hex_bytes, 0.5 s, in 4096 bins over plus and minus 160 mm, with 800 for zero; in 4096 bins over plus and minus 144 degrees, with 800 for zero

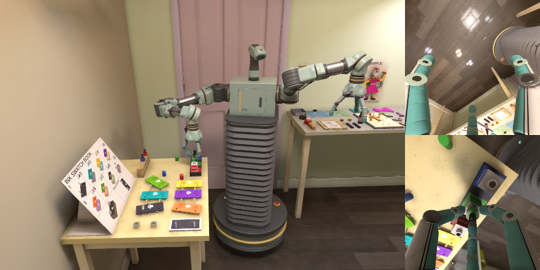R -70 693 1354, 0 100 0, 100 0 -1, 32, tips 0 -24 146, 21 12 146, -21 12 146. L 674 441 1217, 0 100 0, -97 0 25, 142, tips 0 82 147, 71 -41 147, -71 -41 147. Base. Camera 777, -1 39 92, 100 4 0

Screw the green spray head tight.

7FD8007FB7FE801495C61800800800800800800800800800800800800800800800000800800800800800800800800800800800800
